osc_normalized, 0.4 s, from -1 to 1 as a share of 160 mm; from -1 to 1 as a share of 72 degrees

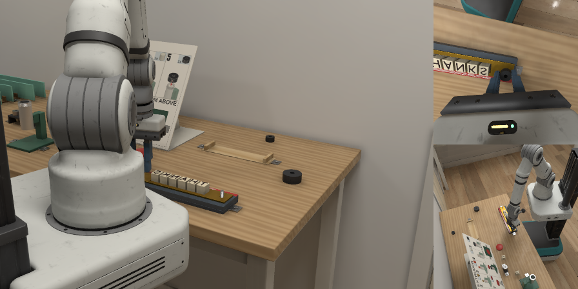R 330 252 46, 0 0 -100, -52 86 0, 25. Base. Camera -341 -649 513, 67 66 -35, 70 -71 2

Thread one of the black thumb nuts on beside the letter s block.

[0.000, 0.001, -0.032, 0.000, 0.000, 0.000, 0.99, 0.000, 0.000, 0.000]
